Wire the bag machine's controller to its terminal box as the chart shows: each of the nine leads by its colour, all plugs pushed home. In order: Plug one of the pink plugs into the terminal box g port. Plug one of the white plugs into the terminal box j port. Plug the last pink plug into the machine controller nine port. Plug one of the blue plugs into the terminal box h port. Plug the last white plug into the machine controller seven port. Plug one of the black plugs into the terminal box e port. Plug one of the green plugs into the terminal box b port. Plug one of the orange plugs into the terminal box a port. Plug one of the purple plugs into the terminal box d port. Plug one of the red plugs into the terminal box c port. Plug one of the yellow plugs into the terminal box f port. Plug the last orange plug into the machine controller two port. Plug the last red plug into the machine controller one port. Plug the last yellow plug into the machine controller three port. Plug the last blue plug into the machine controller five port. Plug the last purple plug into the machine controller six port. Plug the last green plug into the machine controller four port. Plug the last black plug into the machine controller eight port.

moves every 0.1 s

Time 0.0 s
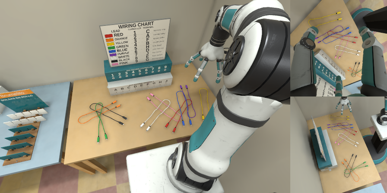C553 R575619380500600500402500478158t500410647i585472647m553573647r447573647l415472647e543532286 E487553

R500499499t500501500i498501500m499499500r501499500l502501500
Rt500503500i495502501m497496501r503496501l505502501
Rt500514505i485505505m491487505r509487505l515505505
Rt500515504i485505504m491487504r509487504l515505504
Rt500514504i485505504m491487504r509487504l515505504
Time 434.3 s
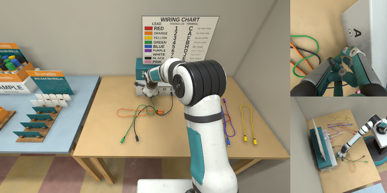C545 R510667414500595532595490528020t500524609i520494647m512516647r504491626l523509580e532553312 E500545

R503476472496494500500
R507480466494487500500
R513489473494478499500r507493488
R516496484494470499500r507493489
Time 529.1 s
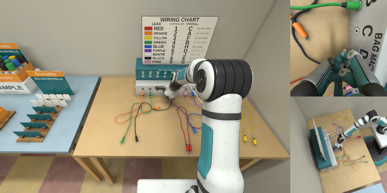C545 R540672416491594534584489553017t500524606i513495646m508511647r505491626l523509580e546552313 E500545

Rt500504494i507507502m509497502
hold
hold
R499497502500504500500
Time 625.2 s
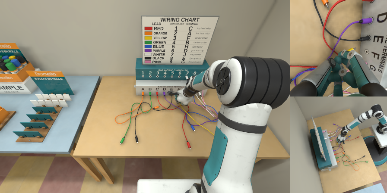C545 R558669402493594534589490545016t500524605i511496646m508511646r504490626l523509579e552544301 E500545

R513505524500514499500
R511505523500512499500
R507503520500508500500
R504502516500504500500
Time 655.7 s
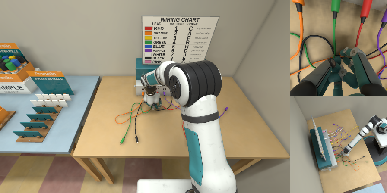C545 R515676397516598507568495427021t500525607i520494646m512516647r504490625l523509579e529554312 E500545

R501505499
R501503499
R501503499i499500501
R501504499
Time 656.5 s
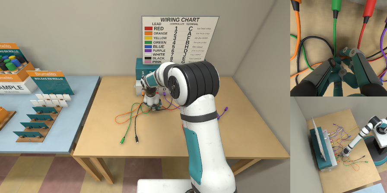C545 R515678397516598508568495427022t500525607i519493647m511518646r504490625l523509579e529555314 E500545

Ri499505498m504495500
Ri499505498m504494500
R501501498i499506498m504493500
R501499498m504493500
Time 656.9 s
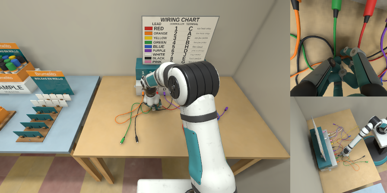C545 R515677397516598508568495427022t500524608i520493647m512517647r504490625l523509579e529555314 E500545

R501497499i497507498
R501495498i496508498
R502494497i494509497m501493497
R502493496i493509497m500494497
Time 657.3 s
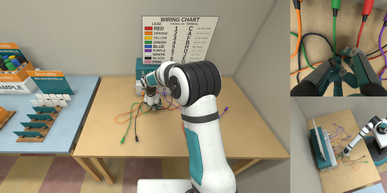C545 R515676396516598508568495427023t500525606i520494647m514517648r504490625l523509579e529554313 E500545

R502492496
R501494497
R501496498
hold
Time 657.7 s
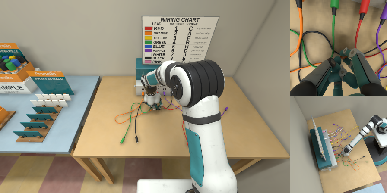C545 R515674395516598508568495427023t500525608i518494647m513518648r504490625l523509579e530553311 E500545

hold
hold
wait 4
R504499489500497499500
R506499479501492499500
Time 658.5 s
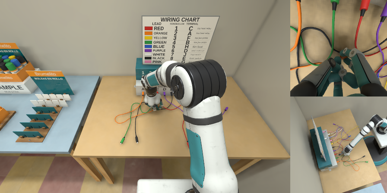C545 R516674392516598508571494429023t500525607i518494647m513518648r504490625l523509579e530552310 E500545

R508499472501487499500
R509500468501483499500
R508500468501480499500
R507499470501477499500
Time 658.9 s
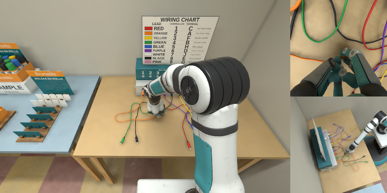C545 R519674379515598515587494451023t500525606i518495647m513518648r504490625l523509579e533545300 E500545

R507499472500475499500
R507499474500474499500
R508499477501472499500
R509499481501471500500
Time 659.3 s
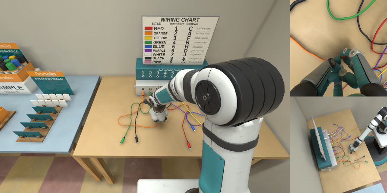C545 R522674369509597521599493491023t500525607i518495647m513518648r504490625l523509579e536540290 E500545

R512501493500471500500
R514503506500472500500
R510505517501475500500
R506504523501479500500
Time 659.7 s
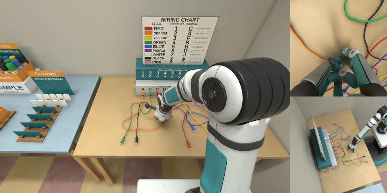C545 R525676373500597523595493530023t500525607i518495647m513518648r504490625l523509579e539539290 E500545

R503505519501485500500
R502505513501490500500
R501502506501495500500
R501500501
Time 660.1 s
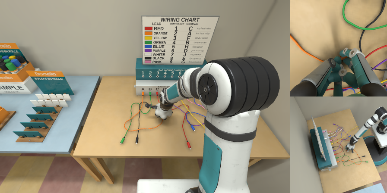C545 R526678378497597524591493542023t500525607i517495647m512518648r504490625l523509579e540542295 E500545

hold
hold
Ri506498500m503504500
Rm504506500
Ri506498500m504505499
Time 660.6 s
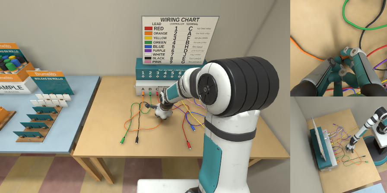C545 R526678379497597524591493541025t500525607i522493646m514522647r504490625l523509579e540542296 E500545

Ri506498499m504505500
Ri506498500m501501500
Ri504499500m500499500
hold
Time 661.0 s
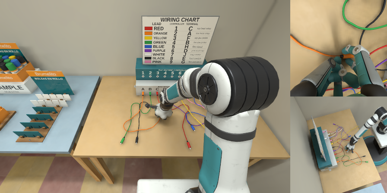C545 R526678378497597524591493541027t500525607i527491646m516524647r504490625l523509579e540542296 E500545

hold
hold
R500490497501502500500
R500483495501505500500m501500500
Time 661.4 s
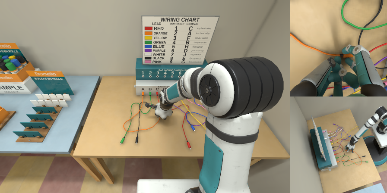C545 R526675378497597525592492539026t500524608i527492646m516523647r504490625l523509579e540541294 E500545

R500484489502513500500
R499490485503520500500
R499493486503520500500
R500495489503517500500
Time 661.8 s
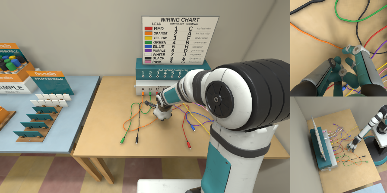C545 R526671373505596528599491514027t500525606i527492646m517523647r504490625l523509579e539538287 E500545

R501497493501510500500
hold
hold
hold
hold
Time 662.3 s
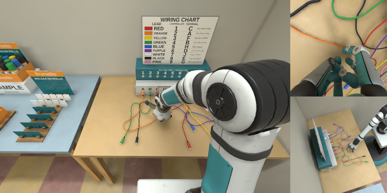C545 R525671372506596528599491508027t500525606i527492646m517523647r504490625l523509579e539538285 E500545

hold
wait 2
R504498502501511500500
R508497504501522500500
R509497506501527500500
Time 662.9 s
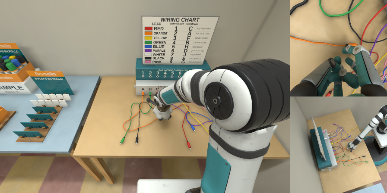C545 R528670373512595527599491487027t500525607i527492646m517523647r504490625l523509579e538538286 E500545

R510497507501528500500
R510497507501525499500
R509497505500521499500
R505498502500512500500
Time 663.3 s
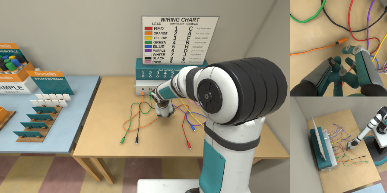C545 R531669376522595522588491454027t500525607i527492646m517523647r504490625l523509579e537540290 E500545

hold
R501499499
R501499499500500500500
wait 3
R494503503501501500500
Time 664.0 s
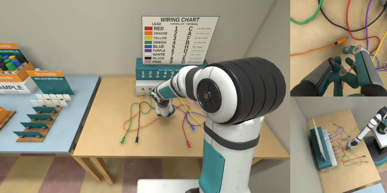C545 R531669376522595521588491453027t500525607i527492646m517523647r504490625l523509579e537540291 E500545

R487507507
R483510509501501499500
R485511509501502499500
R491512506
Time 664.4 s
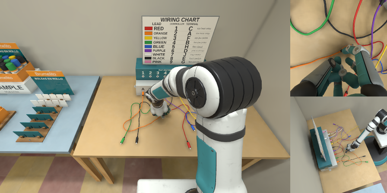C545 R525674380524595522586490450027t500525606i527492646m517523647r504490625l523509579e533543297 E500545

R499511502
R502507501
R503504501
R503501502
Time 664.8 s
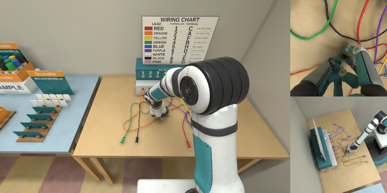C545 R525678381524595522586490450027t500525607i527492646m517523647r504490625l523509579e532545300 E500545

R503500502
hold
R502499499
hold
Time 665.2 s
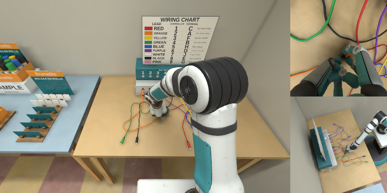C545 R525678382523595522586490450027t500525607i527492646m517523647r504490625l523509579e532545300 E500545

hold
hold
Ri494502501m496495501
hold
Ri494502501m496495500
